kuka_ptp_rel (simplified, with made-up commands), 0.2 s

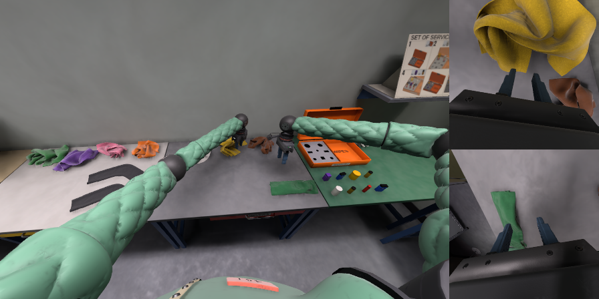R joints 78 60 -98 103 90 -84 -47, 689 -386 942, -26 1 -97, 97 0 -26, 51. L joints 58 -4 -63 52 48 -90 90, 906 -179 859, 0 0 -100, 67 -74 0, 35. Torso joints 818. Base. Head -5 44. Camera 148 -14 1580, 71 -6 -70, -9 -100 0

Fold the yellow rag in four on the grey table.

L: PTP_REL {A1 -0.59, A2 -0.55, A3 -0.10, A4 -1.80, A5 -0.55, A6 1.47, A7 -0.79}
